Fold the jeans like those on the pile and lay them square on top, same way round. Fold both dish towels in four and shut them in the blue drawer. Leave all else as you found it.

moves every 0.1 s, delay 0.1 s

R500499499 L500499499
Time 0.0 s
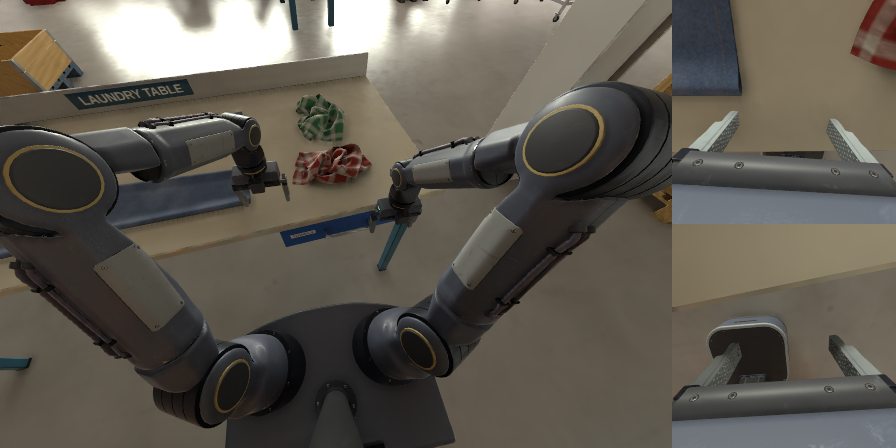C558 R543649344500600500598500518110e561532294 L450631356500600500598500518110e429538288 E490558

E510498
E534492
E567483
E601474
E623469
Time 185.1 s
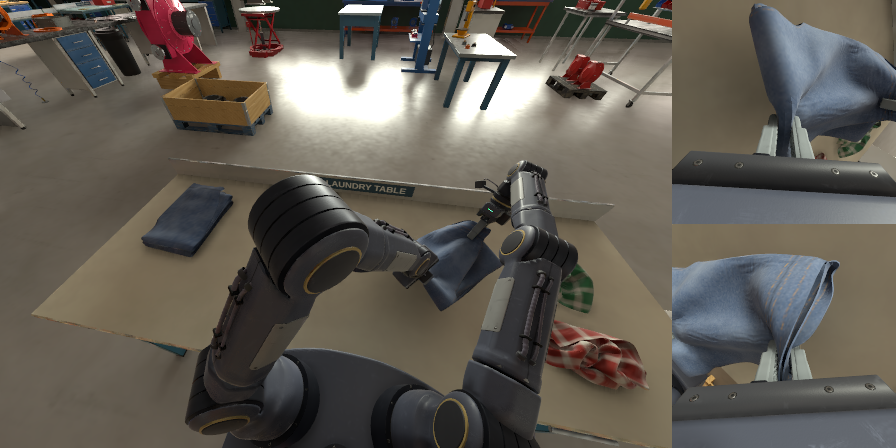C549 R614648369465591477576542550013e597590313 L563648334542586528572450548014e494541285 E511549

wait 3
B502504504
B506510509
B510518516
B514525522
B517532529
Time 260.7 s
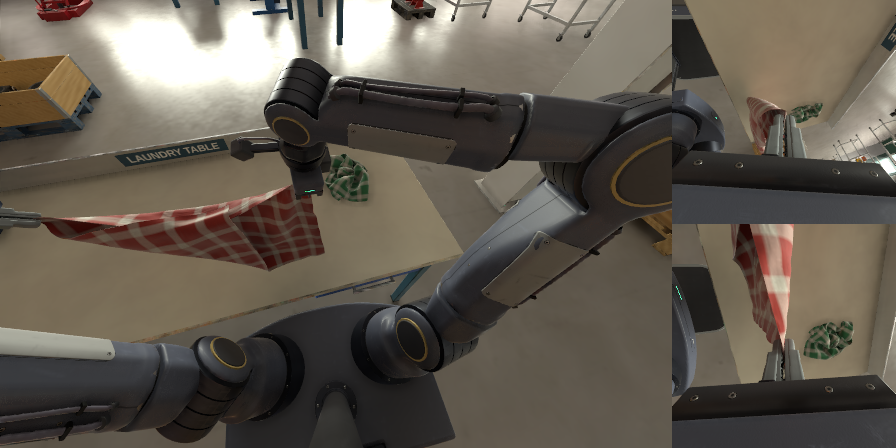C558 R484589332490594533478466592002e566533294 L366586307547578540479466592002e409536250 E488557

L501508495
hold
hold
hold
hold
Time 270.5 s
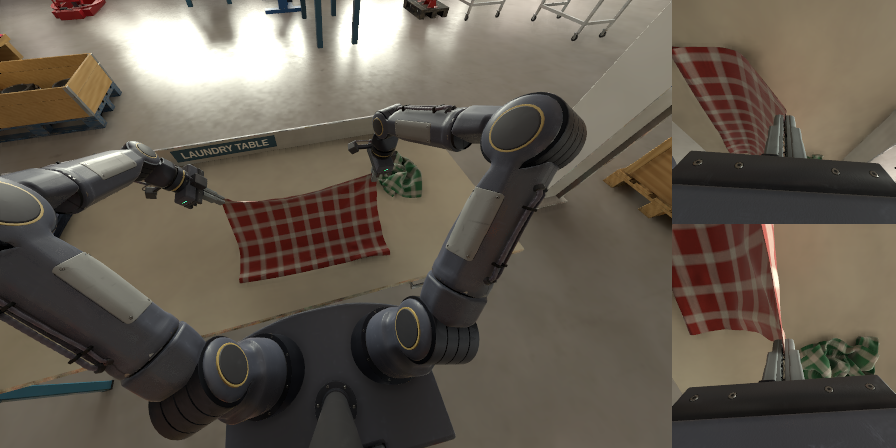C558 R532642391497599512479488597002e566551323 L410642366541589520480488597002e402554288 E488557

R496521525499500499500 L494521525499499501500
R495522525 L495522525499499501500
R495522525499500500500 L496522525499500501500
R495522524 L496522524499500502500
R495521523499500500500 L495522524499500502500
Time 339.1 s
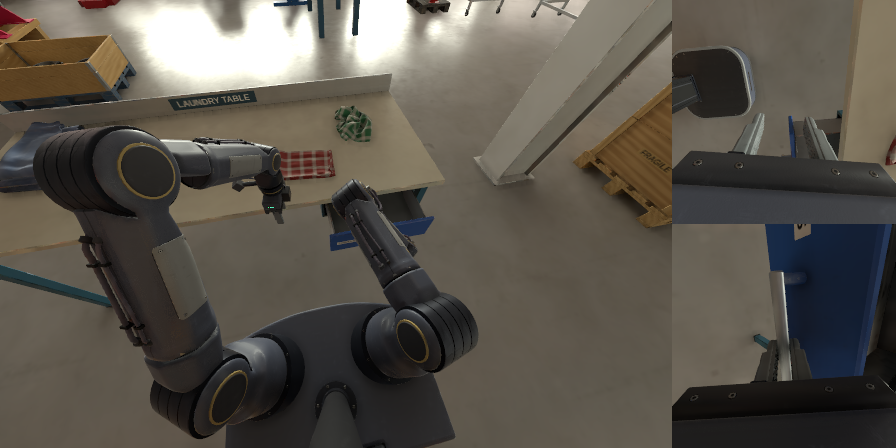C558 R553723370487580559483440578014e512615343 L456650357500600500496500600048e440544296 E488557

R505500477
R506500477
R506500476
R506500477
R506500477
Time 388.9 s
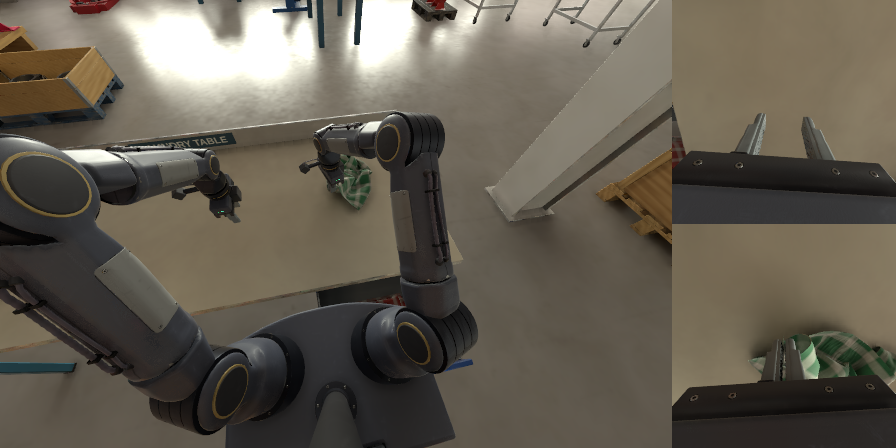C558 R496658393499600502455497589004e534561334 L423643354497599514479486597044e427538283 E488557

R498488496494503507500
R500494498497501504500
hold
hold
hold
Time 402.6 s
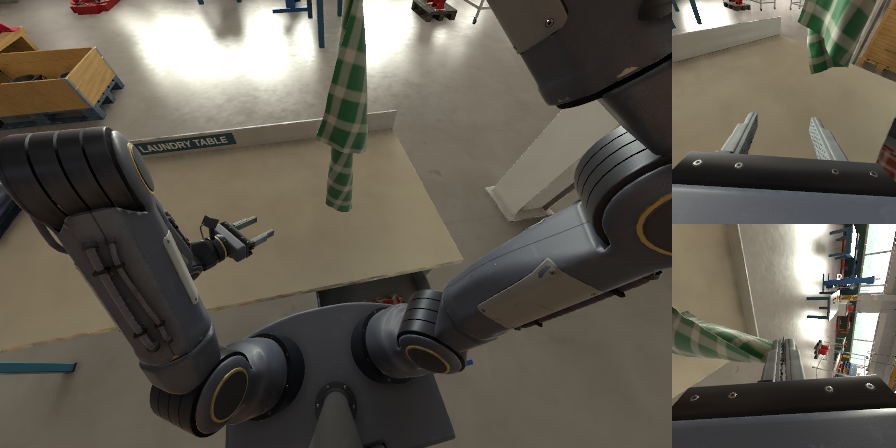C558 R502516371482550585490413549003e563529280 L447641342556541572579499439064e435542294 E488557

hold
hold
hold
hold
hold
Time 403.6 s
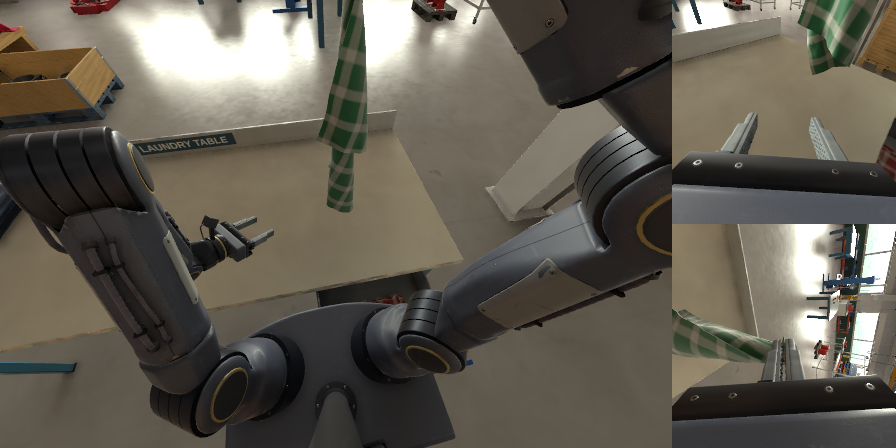C558 R502516371482550585490413549003e563529280 L447641342556541572579499439064e435542294 E488557

hold
hold
hold
hold
hold
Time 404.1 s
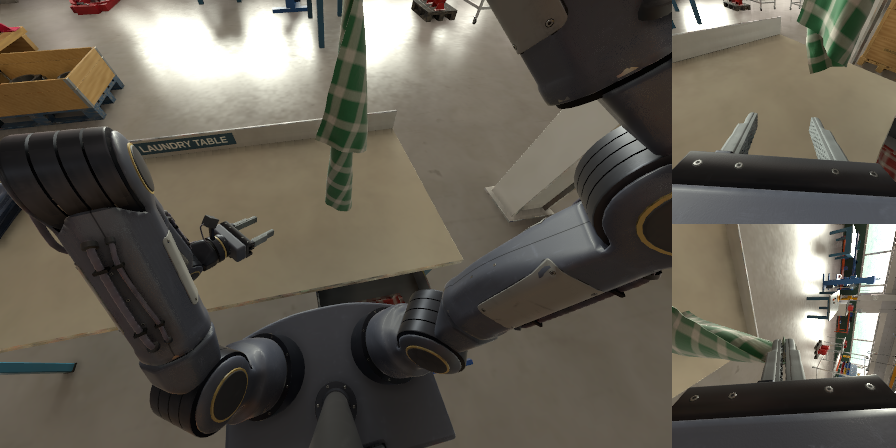C558 R502516371482550585490413549003e563529280 L447641342556541572579499439064e435542294 E488557

hold
hold
hold
hold
hold
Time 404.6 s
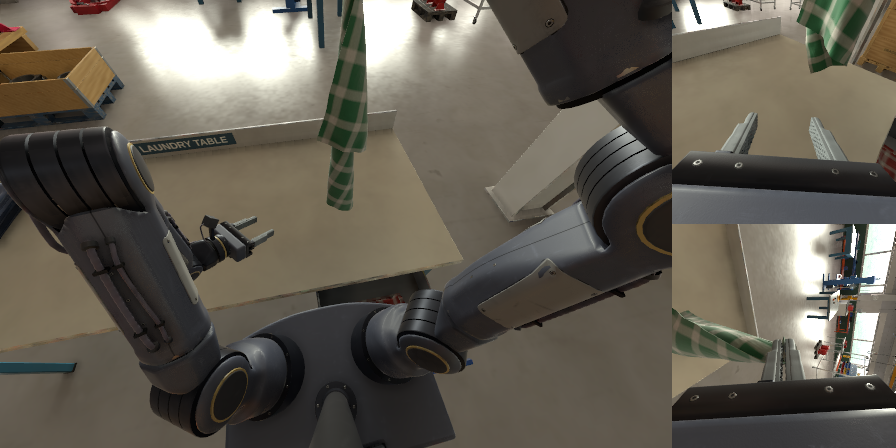C558 R502516371482550585490413549003e563529280 L447641342556541572579499439064e435542294 E488557

hold
hold
hold
hold
hold
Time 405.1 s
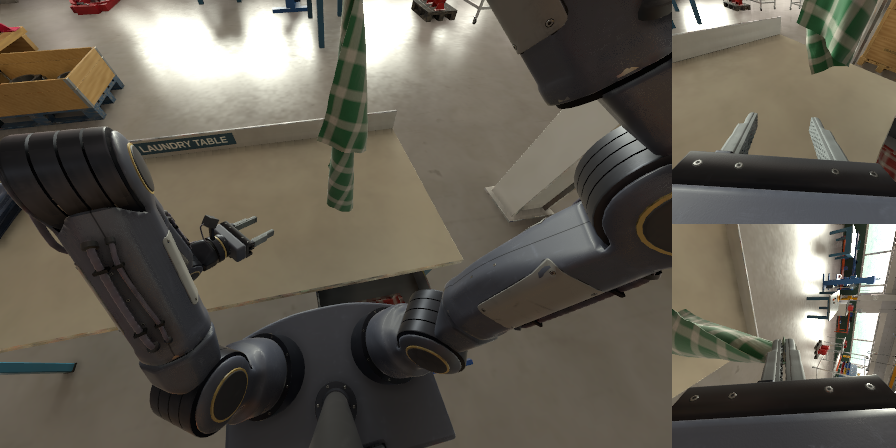C558 R502516371482550585490413549003e563529280 L447641342556541572579499439064e435542294 E488557

hold
hold
hold
hold
hold
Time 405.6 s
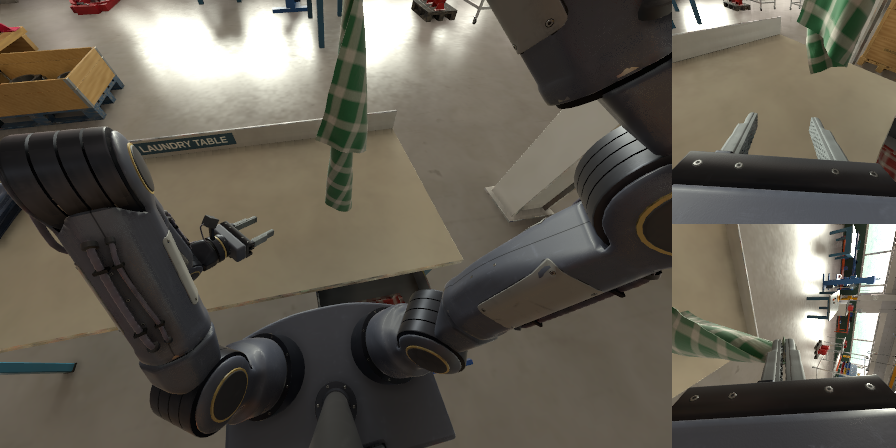C558 R502516371482550585490413549003e563529280 L447641342556541572579499439064e435542294 E488557

hold
R500499498500497500500
R500500497500493500500
R500501496500489500500
R500502496500487500500
R499502496500486500500
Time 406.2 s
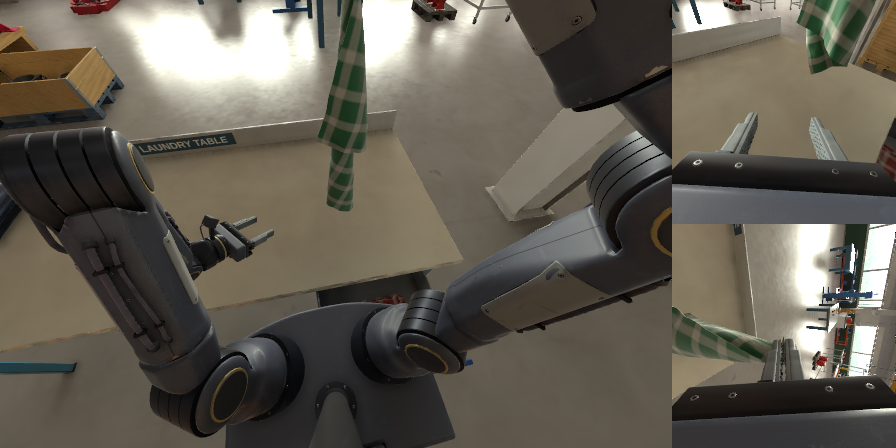C558 R501516370471550581484413547003e567530278 L447641342556541572579499439064e435542294 E488557

R499502496500485500500
R499502495500485500500
R499502495500486500500
R499503495500486500500
R499502495500486500500
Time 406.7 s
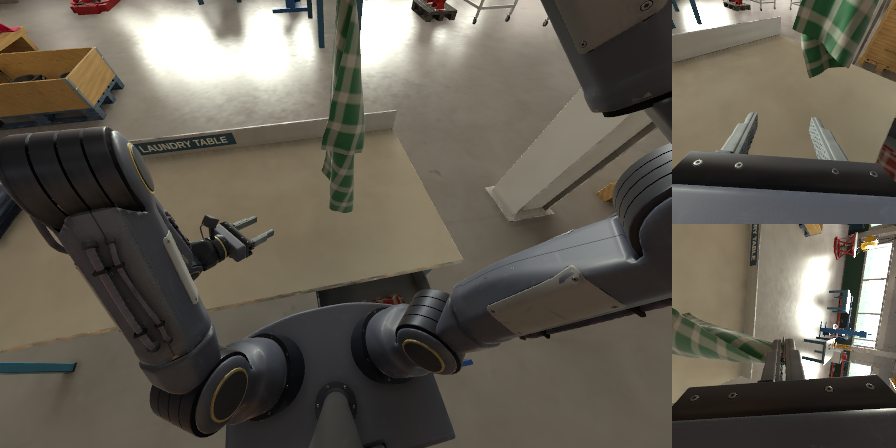C558 R501518369451550571472414542003e571530276 L447641342556541572579499439064e435542294 E488557

R499502495500485500500
R499502495500485500500
R499503495500485501500
R498502495500486501500
R498502496500486500500
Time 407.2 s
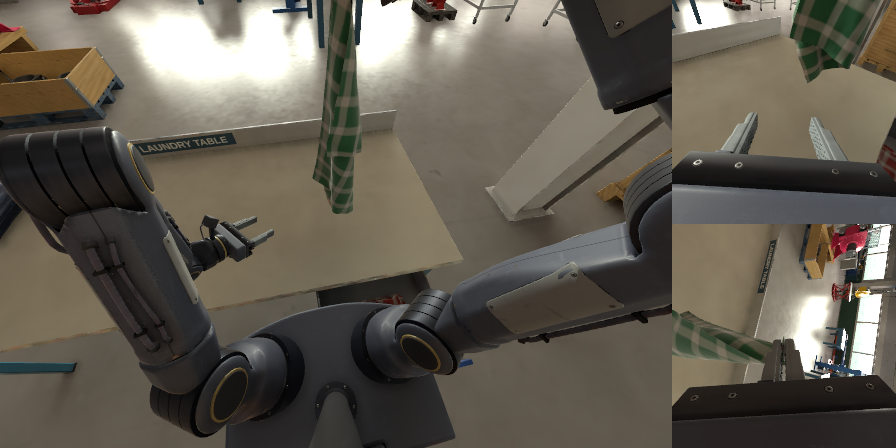C558 R500519367434550556463413533003e572531276 L447641342556541572579499439064e435542294 E488557

R498502496500486500500
R498502496500485500500
R499501495501485500500
R499502495501486500500
R499502495500486500500
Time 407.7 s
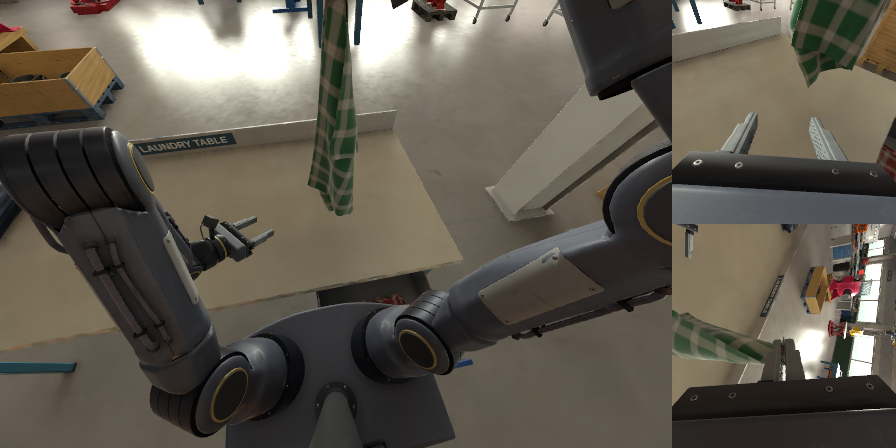C558 R499521365422550538455413522003e569531280 L447641342556541572579499439064e435542294 E488557

R498503496500485500500
R498503496500485500500
R498502495500486500500
R499502495500486500500
R499502495500486500500
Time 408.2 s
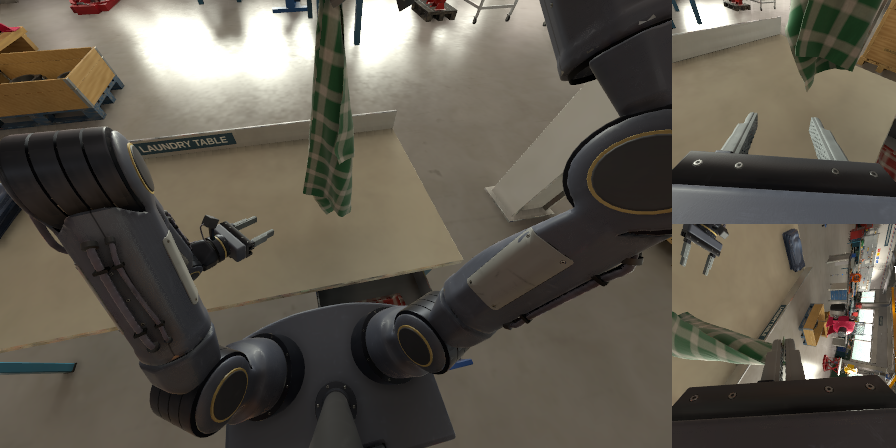C558 R498522363415550516451413510003e566531288 L447641342556541572579499439064e435542294 E488557

R498502496500486500500e488503520
R498502495500485500500
R498503495500485500500
R499503495500485500500
R499502495500486500500
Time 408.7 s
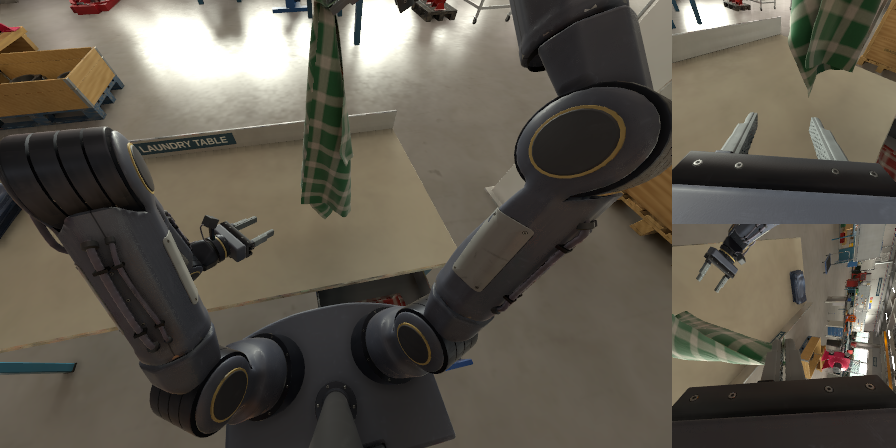C558 R498524362414550494450414497003e560534299 L447641342556541572579499439064e435542294 E488557

R498502495500486501500
R498502495500486501500
R499502496500488500500
R500501497500492500500
R500500497500496500500
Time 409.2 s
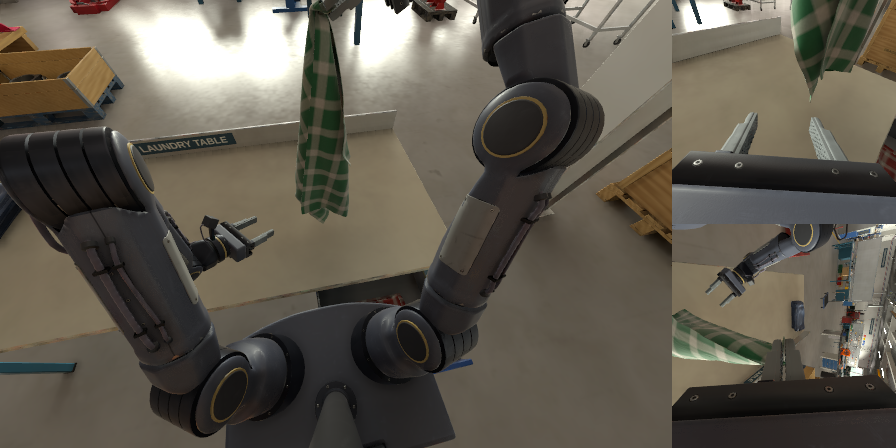C558 R497525360417550476452413486003e556539310 L447641342556541572579499439064e435542294 E488557

R500499497500498500500
hold
hold
hold
hold
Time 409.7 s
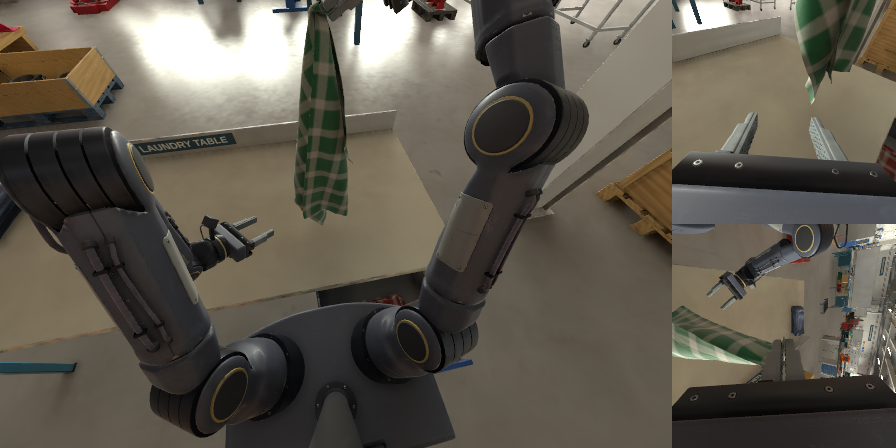C558 R497525360417550474452413486003e555539311 L447641342556541572579499439064e435542294 E488557

hold
hold
hold
hold
hold
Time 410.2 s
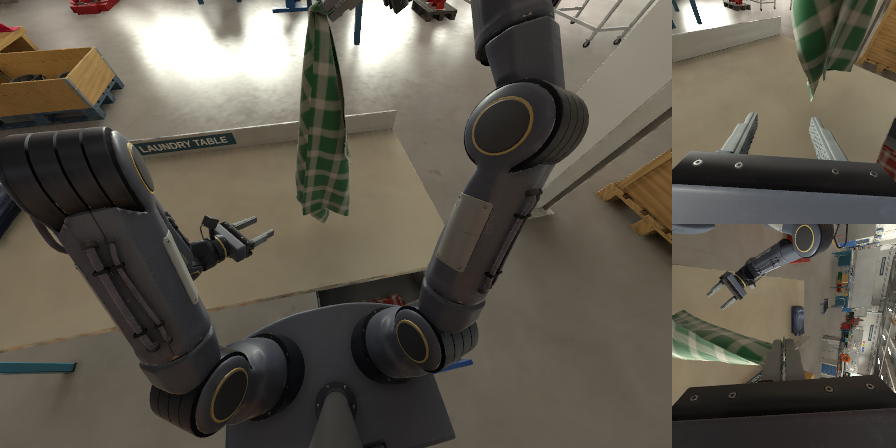C558 R497525360417550474452413486003e555539311 L447641342556541572579499439064e435542294 E488557

hold
hold
hold
hold
hold
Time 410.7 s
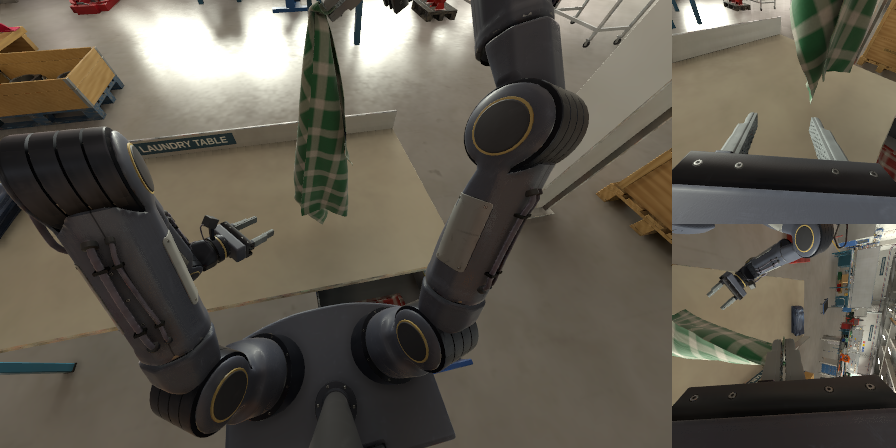C558 R497525360417550474452413486003e555539311 L447641342556541572579499439064e435542294 E488557

hold
hold
hold
hold
hold
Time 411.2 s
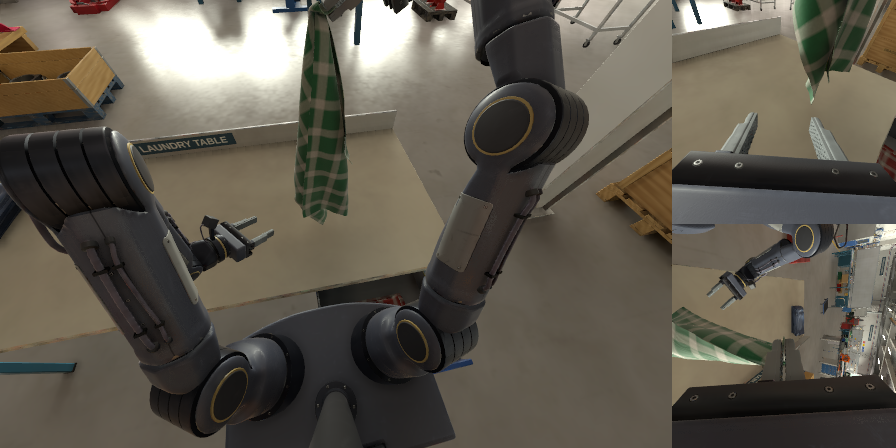C558 R497525360417550474452413486003e555539311 L447641342556541572579499439064e435542294 E488557

hold
hold
hold
hold
hold
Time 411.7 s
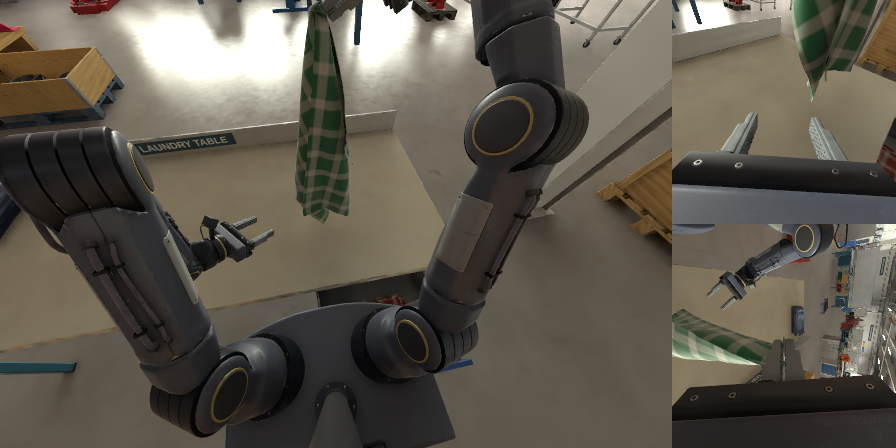C558 R497525360417550474452413486003e555539311 L447641342556541572579499439064e435542294 E488557

hold
L505498500501503499500e504502503
L509496501502505499497e504503504
L515494502503508498500e503503505
L518493502503510497500e501504506
L519493503503511496495e501505507
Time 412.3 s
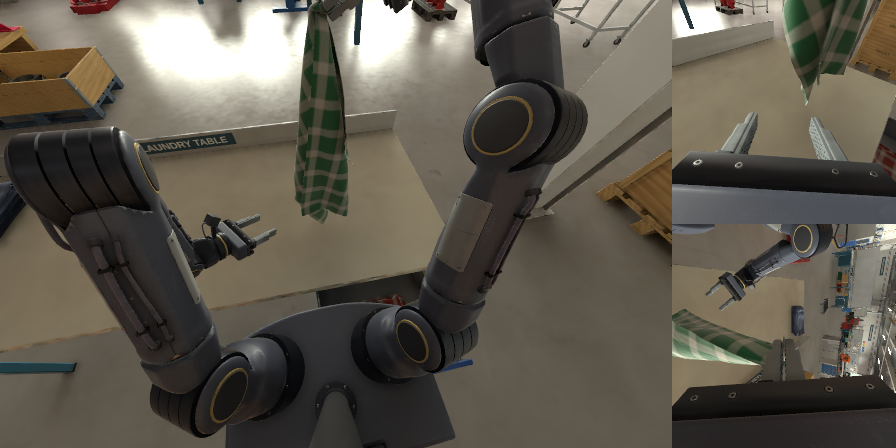C558 R497525360417550474452413486003e555539311 L451640343563537568573500432061e436543296 E488557

L519493503503511496493e501505506
L519493503504511496500e502506507
L519492502504512496497
L519492503503512496500
L518492503503511496500
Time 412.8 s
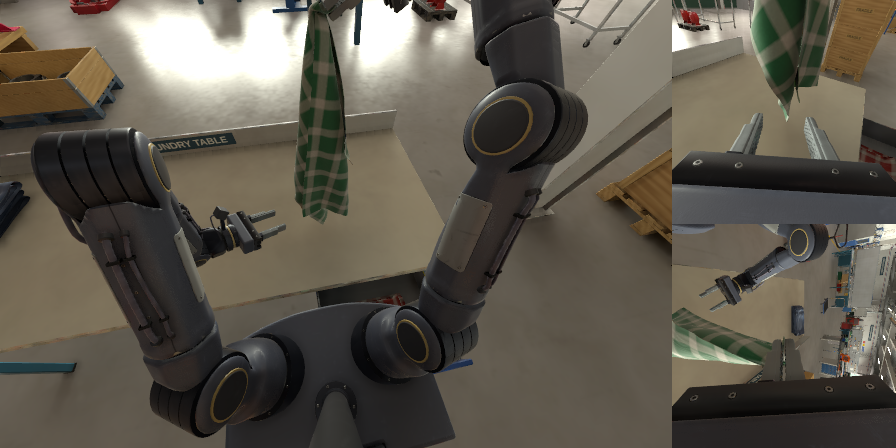C558 R497525360417550474452413486003e555539311 L461636345578529556558500419051e437545299 E488557

L515494502503508497500
L511496500502506498500
hold
hold
L500499499
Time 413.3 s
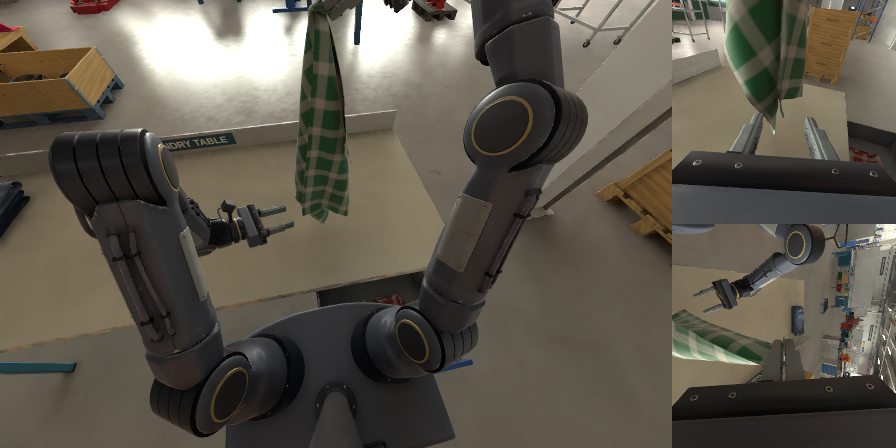C558 R497525360417550474452413486003e555539311 L467634346585524547549500413051e438547300 E488557

hold
L501499500
L504500502
L509502504
L514503506
L517504508
L519505510e514506508
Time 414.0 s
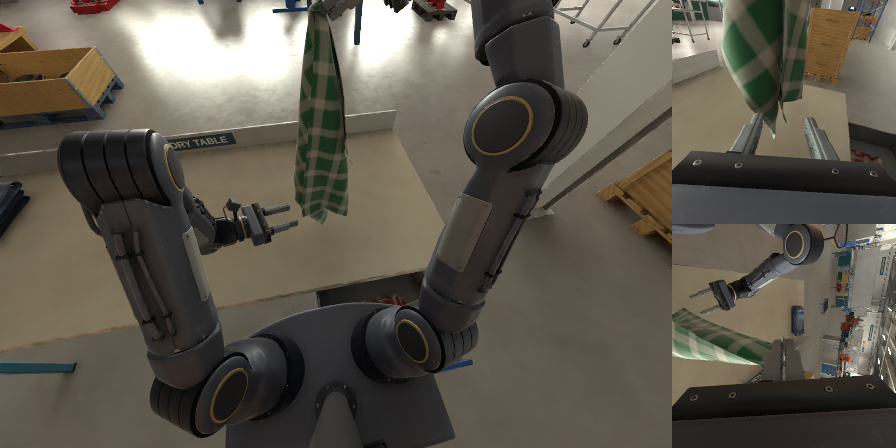C558 R497525360417550474452413486003e555539311 L471635348585524547549500413051e440548301 E488557

L520505510
L520505509
L518504509
L514503507
L510502505
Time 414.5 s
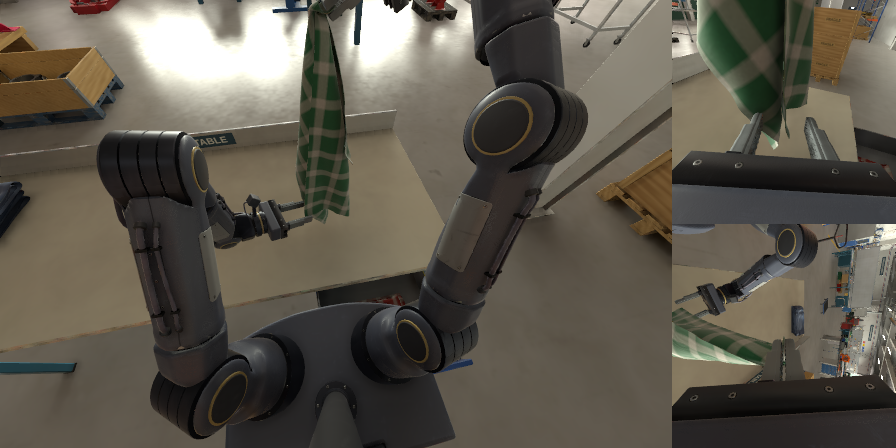C558 R497525360417550474452413486003e555539311 L481638354585524547549500413051e446550305 E488557

L505501502
hold
L500499498501501500500
L500499498501501500460
L500499499500500500460
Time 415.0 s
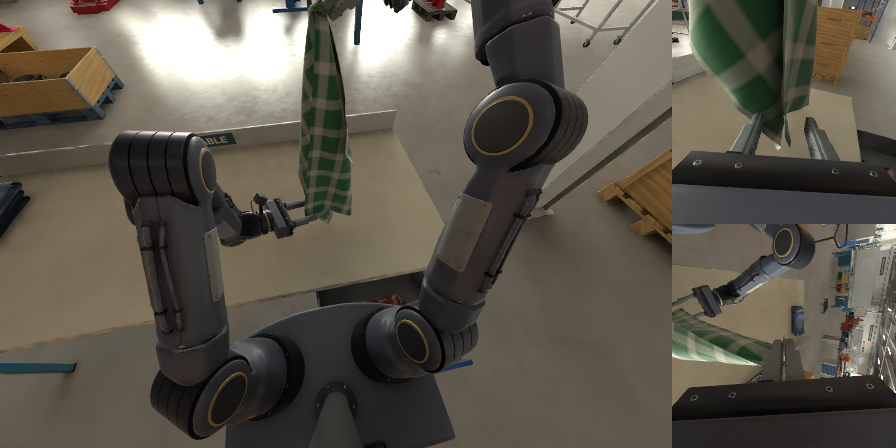C558 R497525360417550474452413486003e555539311 L483638355585524547548501412051e447550305 E488557

L500499499500500500460
hold
L499500499500500500462
hold
hold
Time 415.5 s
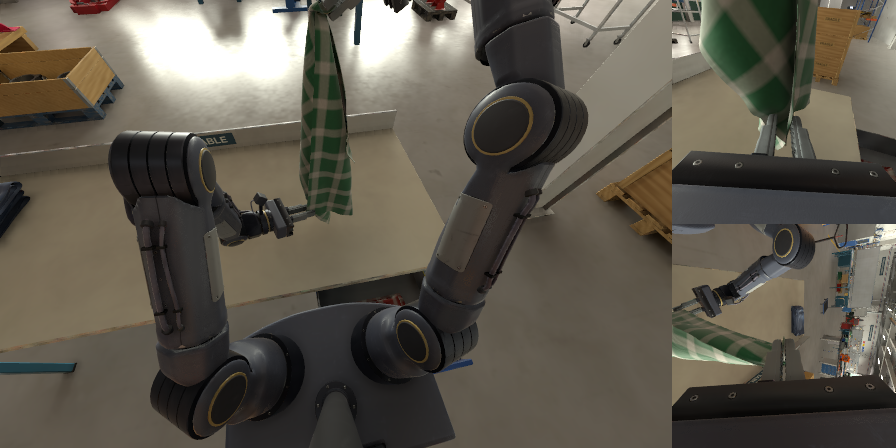C558 R497525360417550474452413486003e555539311 L483638355585524547548500412003e447551305 E488557

L500499499
hold
hold
hold
hold
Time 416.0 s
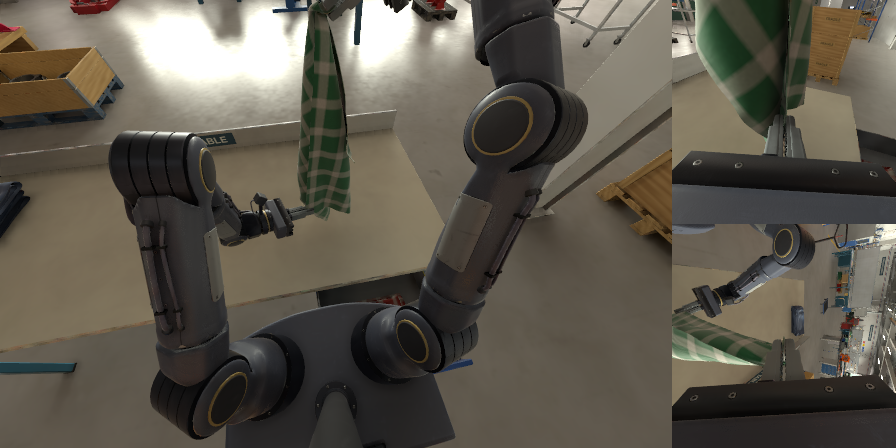C558 R497525360417550474452413486003e555539311 L483638355585524547548500412002e447550305 E488557

hold
hold
hold
hold
hold
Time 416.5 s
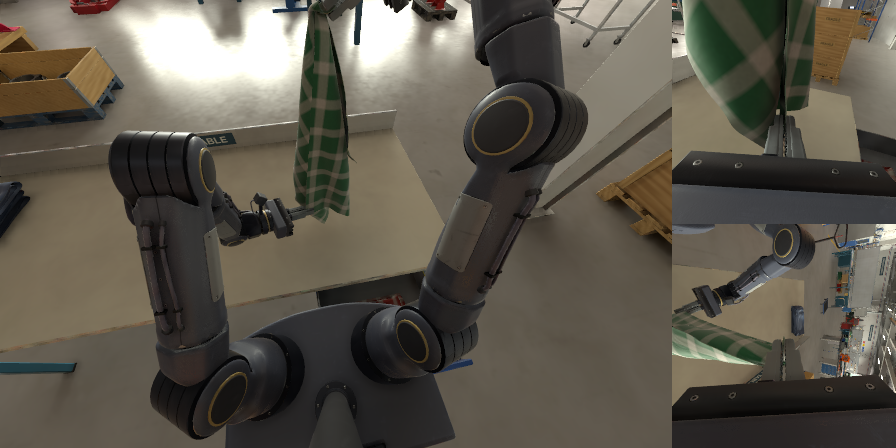C558 R497525360417550474452413486003e555539311 L483638355585524547548500412002e447550305 E488557

hold
hold
hold
hold
hold
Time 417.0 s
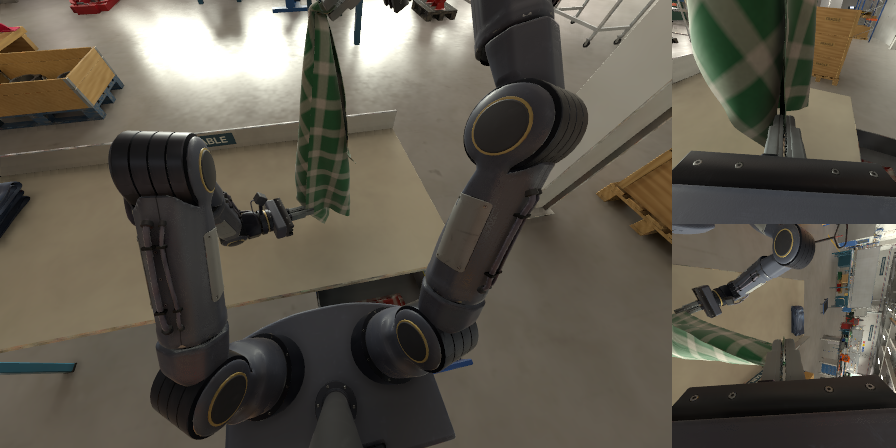C558 R497525360417550474452413486003e555539311 L483638355585524547548500412002e447550305 E488557

hold
hold
hold
hold
hold
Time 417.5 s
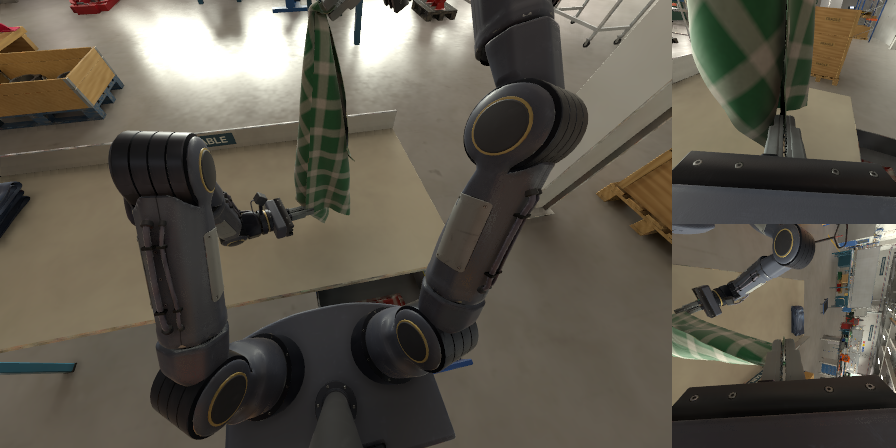C558 R497525360417550474452413486003e555539311 L483638355585524547548500412002e447550305 E488557

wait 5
R500500498500504500500 L498499504502498501500
R500500499500509499500 L495498510503496503500
R500500499500514498500 L492497515504495505500
R500501499500517498500 L490496519506493506500e506498498
R501502500500519498500 L488497521506493506500e507499499
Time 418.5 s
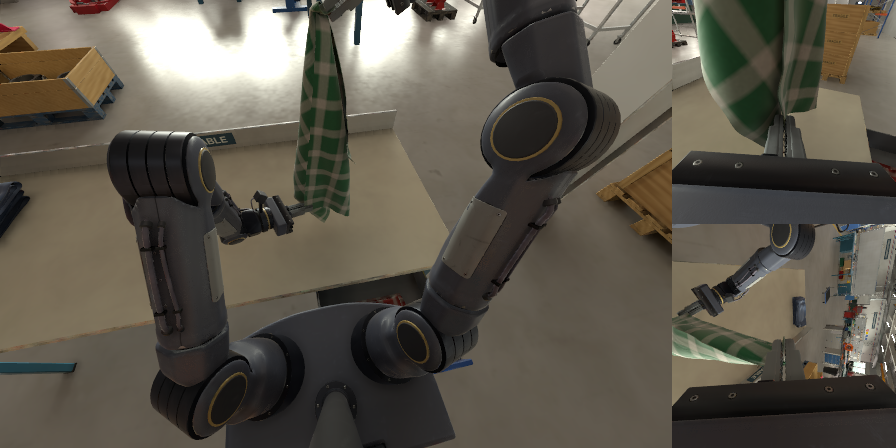C558 R497525360415551486449414493003e560534300 L480638360581526552553506415002e448550304 E488557

R502501501501519498500 L488497522506492507500
R501501502501519497500 L488496521506492507500
R501502502500519497500 L487495520507492506500
R502502502500519498500 L486495519507492506500
R503502502500519498500 L487496518506492506500
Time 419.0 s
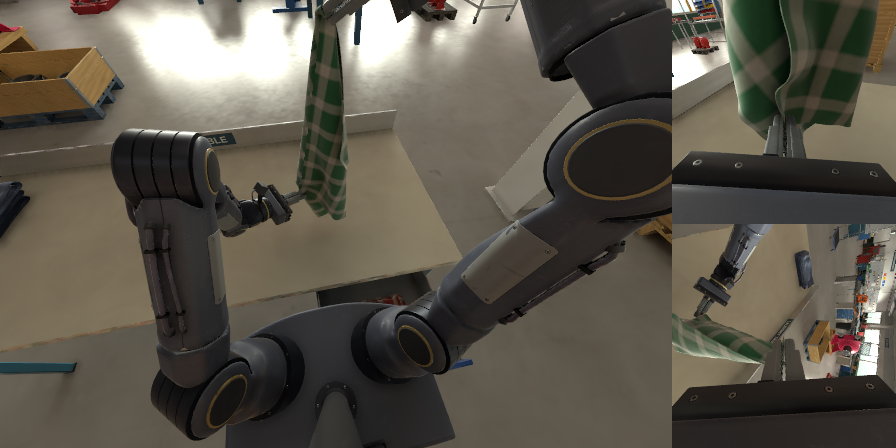C558 R498527362418555514446416511003e566531285 L474636371570528565562522424002e450549303 E488557

R503502502500519498500 L488495517506493507500
R502502502500519498500 L487495517506493507500
R502502502500519498500 L486495516505492506500e508500500
R502502502499519497500 L486496516504492505500
R503502502499519498500 L486495515503493505500
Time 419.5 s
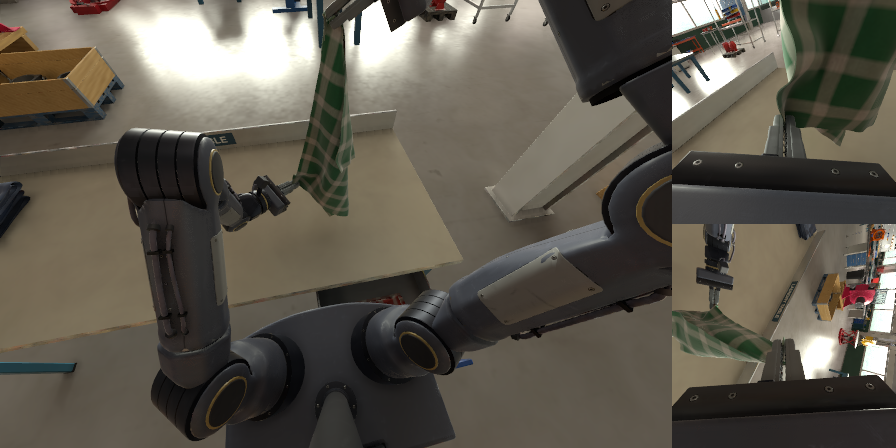C558 R499528364429557540450418529003e571530277 L467634380558529577568536436002e453549303 E488557

R503503503498519498500 L485495515502493505500
R503503504498519498500 L484494514502493505500
R503503504498519498500 L484494513502493505500
R503504504499518499500 L484494512502493505500
R503504504499519499500 L484494513502493505500
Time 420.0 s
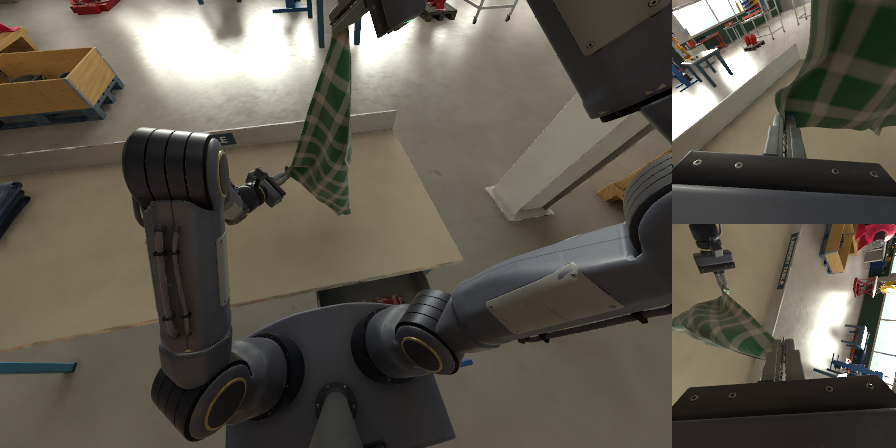C558 R501530366448561559460421547003e572531275 L460632388545530584571544445002e454548302 E488557

R504503505498519498500 L485494512502493505500
R503504505498519498500 L485494511502493505500e509501500
R503504505498518498500 L484494510502493505500
R504504505498518499500 L485494509502493505500
R504504505498518501500 L485494509501493505500
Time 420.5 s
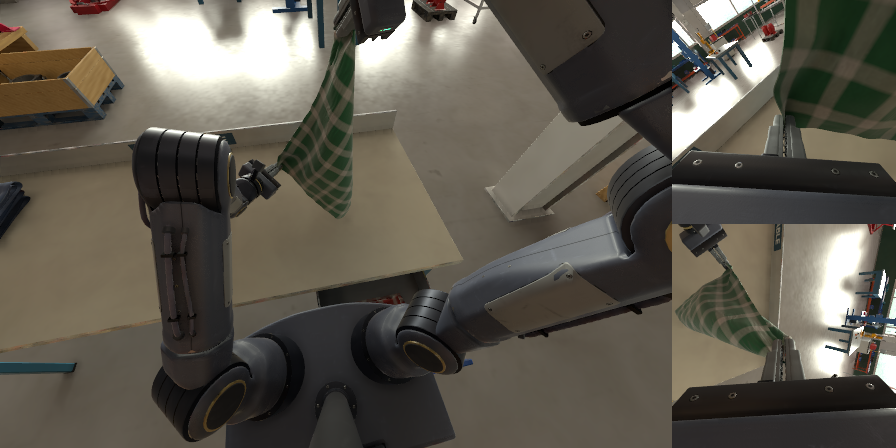C558 R503533370471565570476424560003e567530278 L452629394532531589573552456002e457548302 E488557

R504504505497517504500 L486495508500494504500
R503505505496516507500 L486495507500494503500
R503506506495516510500 L486494506499494503500
R503506506495515511500 L487494506498495503500
R504505507496514511500 L487494506498495503500
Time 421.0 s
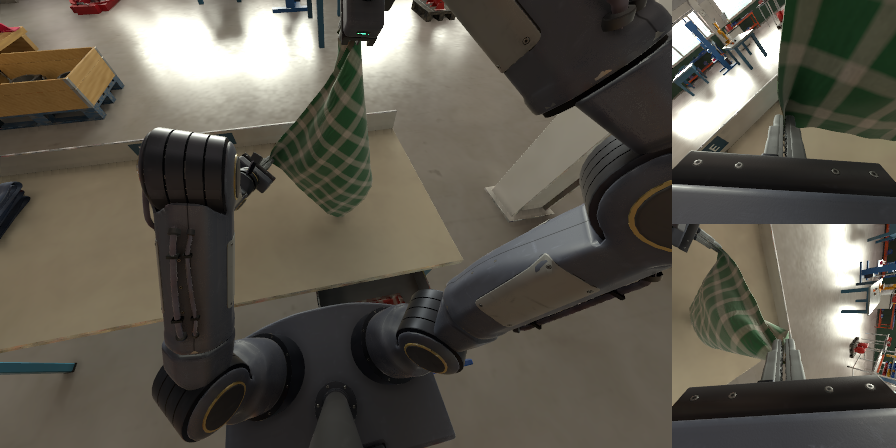C558 R504536373485568572503427569003e563529281 L444627399521533592574557463002e458547301 E488557

R503506508496514511500 L487495505499494503500
R503507509495514511500 L487495505499494503500
R504507510495515511500 L487495504498495503500
R504507510495515511500 L487495504498495502500
R504508510495514510500 L488495503499495502500
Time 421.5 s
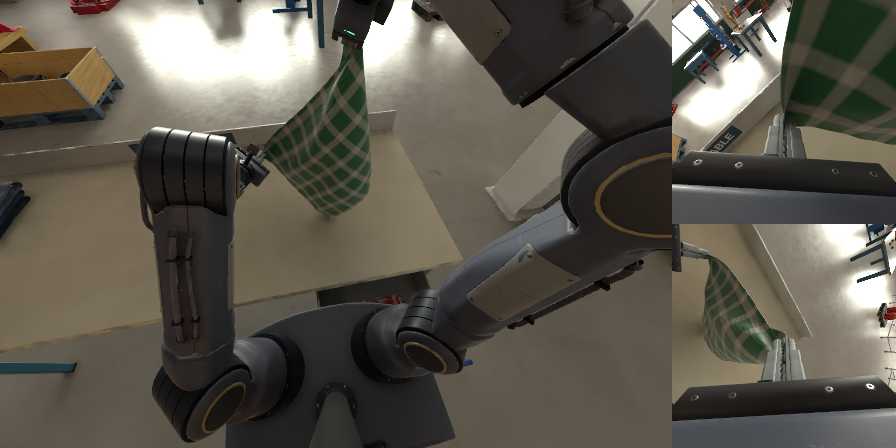C558 R506540379490571569535437570004e559529284 L438625402510537592574559468002e458546300 E488557

R504507510496514510500 L488496503499495503500e506502500
R504506508497511508500 L490496502499496503500e506502500
R503503505498508506500 L494497501499497502500
R501501502499504503500 L497497499
L499499499500499500500
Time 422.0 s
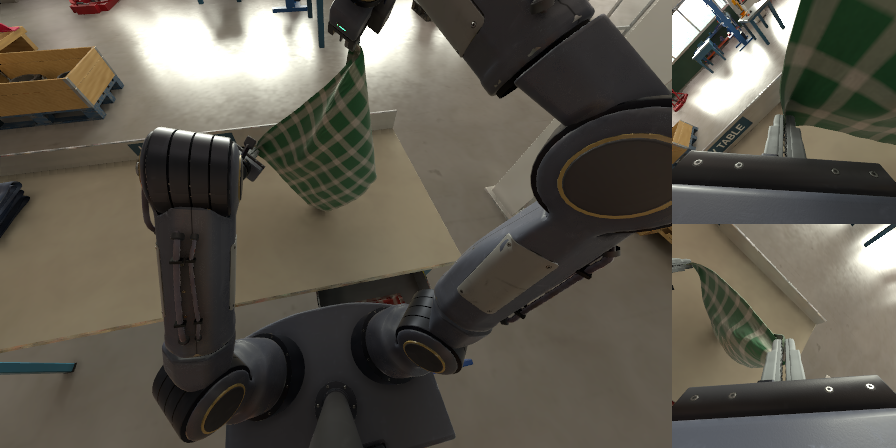C558 R508542383492574567557448564004e556529287 L433623403503540592574561471002e460546299 E488557

L499499499
hold
hold
hold
R500499498
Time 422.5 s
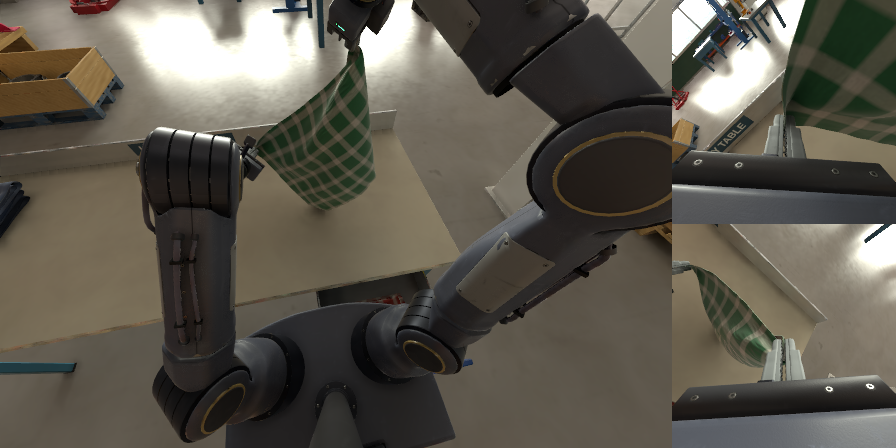C558 R508543383492574566557448564004e556529287 L433623403502540592574561472002e460546299 E488557

hold
hold
hold
hold
hold
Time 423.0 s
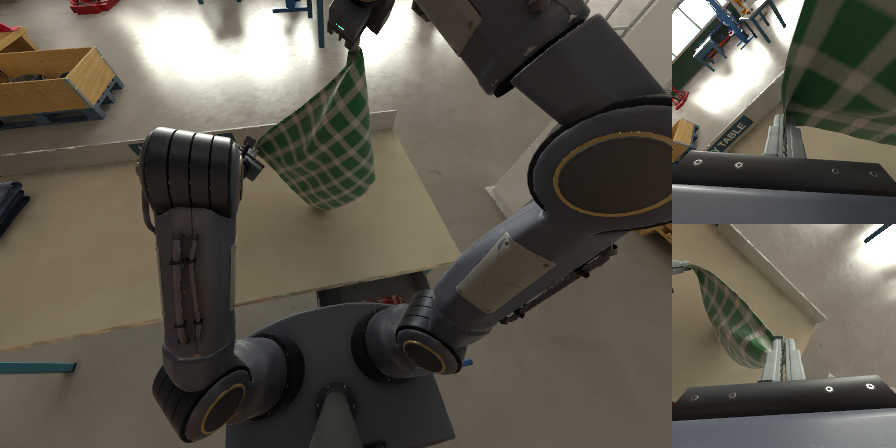C558 R508543383492574566557448564004e556529287 L433623403502540592574561472002e460546299 E488557

hold
hold
hold
hold
hold
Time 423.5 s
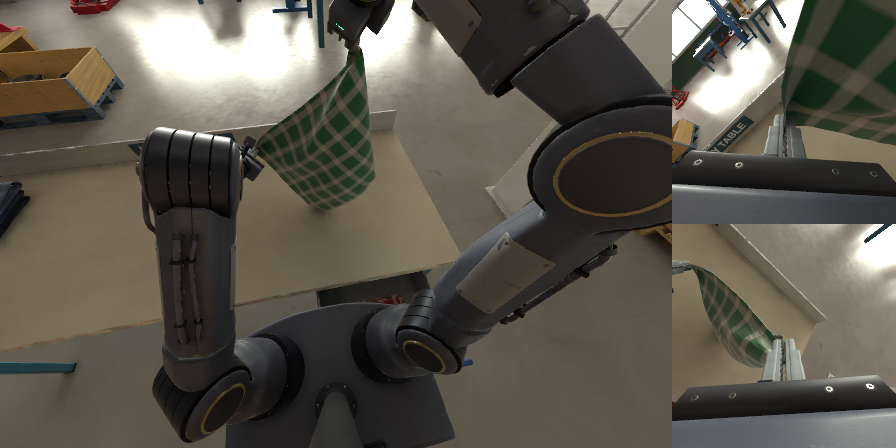C558 R508543383492574566557448564004e556529287 L433623403502540592574561472002e460546299 E488557

hold
hold
hold
hold
hold
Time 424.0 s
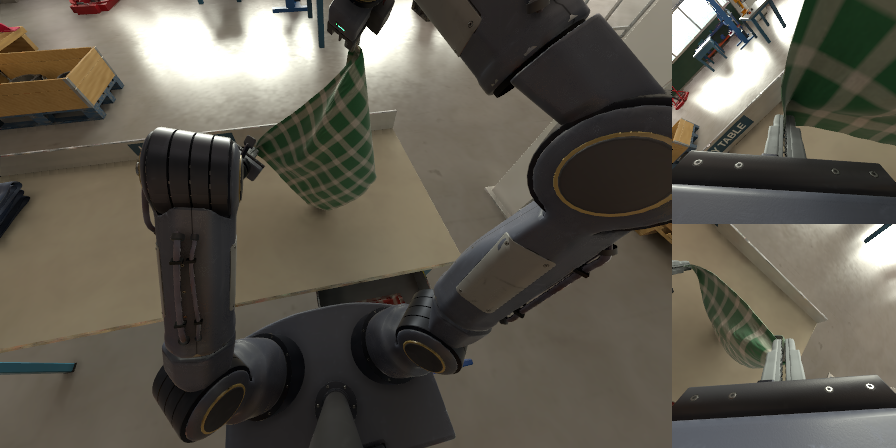C558 R508543383492574566557448564004e556529287 L433623403502540592574561472002e460546299 E488557

hold
hold
hold
hold
hold
